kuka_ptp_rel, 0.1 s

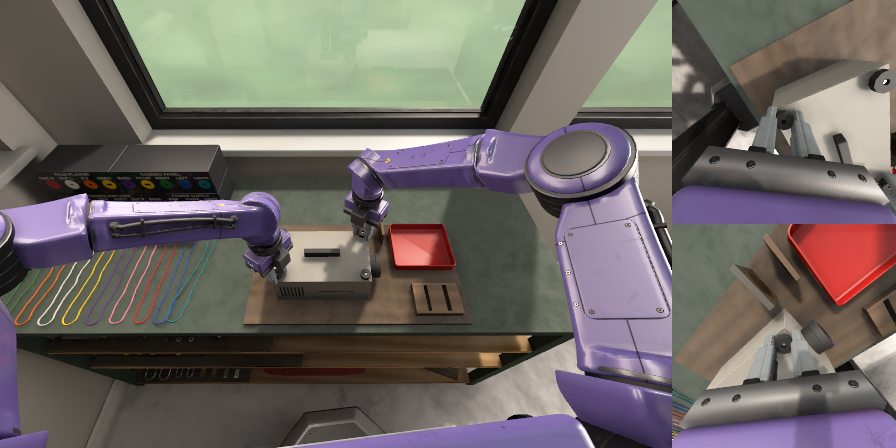R joints 109 17 44 80 102 66 66, 565 -123 129, 1 0 -100, -62 -79 0, 23. L joints 101 32 62 104 -64 -78 -39, 465 100 129, 0 0 -100, 76 -65 0, 23. Torso joints 818. Base. Head -6 52. Camera 125 -7 728, 62 -6 -78, -10 -100 0

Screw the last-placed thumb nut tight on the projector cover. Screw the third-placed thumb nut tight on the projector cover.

R: PTP_REL {A1 0.48, A2 -0.50, A3 -0.98, A4 0.06, A5 1.45, A6 -0.94, A7 12.03}
R: GRIP(17.3)
L: PTP_REL {A1 -1.34, A2 0.56, A3 1.42, A4 0.11, A5 -0.77, A6 -1.11, A7 -11.45}
L: GRIP(17.3)
